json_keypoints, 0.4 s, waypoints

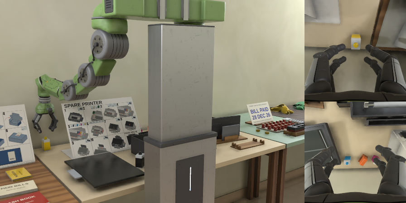R 467 -407 218, 0 0 -100, 0 100 0, 99, tips 19 -58 146, 18 58 146, -18 57 147, -18 -57 146. L 674 292 119, 10 0 -100, -3 100 0, 48, tips 18 32 146, 18 -32 147, -18 -32 146, -18 32 146. Base. Camera -1062 780 567, 81 -55 -17, -56 -83 0
{"right": {"points": [466.9, -407.6, 338.3, 467.0, -467.1, 218.2, 467.3, -347.8, 218.4], "thumb": [18.7, -57.6, 146.4], "index": [18.4, 57.8, 146.5], "middle": [-18.4, 57.1, 146.7], "ring": [-18.4, -57.4, 146.4]}, "left": {"points": [662.6, 292.0, 238.1, 673.3, 326.5, 118.7, 675.3, 258.3, 118.6], "thumb": [18.2, 32.3, 146.3], "index": [18.4, -31.9, 146.5], "middle": [-18.4, -32.0, 146.4], "ring": [-18.4, 32.3, 146.3]}, "base": [0.0, 0.0, 0.000]}

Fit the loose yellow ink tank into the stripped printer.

{"right": {"points": [466.7, -407.4, 338.5, 466.9, -466.8, 218.4, 467.2, -347.7, 218.6], "thumb": [18.7, -58.4, 146.4], "middle": [-18.4, 57.5, 146.6], "ring": [-18.4, -57.7, 146.4]}, "left": {"points": [662.8, 293.5, 182.2, 673.6, 328.2, 62.9, 675.6, 259.7, 62.8], "thumb": [18.2, 32.3, 146.2], "index": [18.4, -31.6, 146.5], "middle": [-18.4, -31.7, 146.4], "ring": [-18.4, 32.4, 146.3]}}
